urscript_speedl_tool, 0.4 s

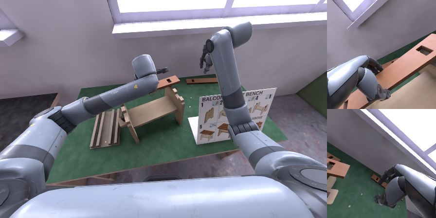R 218 342 518, 0 100 1, -5 -1 100, 16, tips 16 24 124, 25 69 125, 6 44 75, -13 40 67. L -97 425 455, 1 100 -1, 44 -1 -90, 52, tips 17 -13 123, 27 -81 125, 6 -81 125, -16 -82 121. Base. Camera 1442, 0 81 59, 100 0 0

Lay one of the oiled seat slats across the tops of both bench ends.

speedl(in_tool([0.000, 0.000, 0.000, 0.00, 0.00, 0.00]), a=5) # right
rq_move(212) # right
set_thumb([0.000, 0.000, 0.000]) # right
set_index([0.000, 0.000, 0.000]) # right
set_middle([0.000, 0.000, 0.000]) # right
set_ring([0.000, 0.000, 0.000]) # right
speedl(in_tool([0.000, -0.001, 0.034, 0.00, 0.00, 0.00]), a=5) # left
rq_move(157) # left
set_thumb([0.000, 0.000, 0.000]) # left
set_index([0.000, 0.000, 0.000]) # left
set_middle([0.000, 0.000, 0.000]) # left
set_ring([0.000, 0.000, 0.000]) # left
set_base([0.000, 0.000, 0.000])
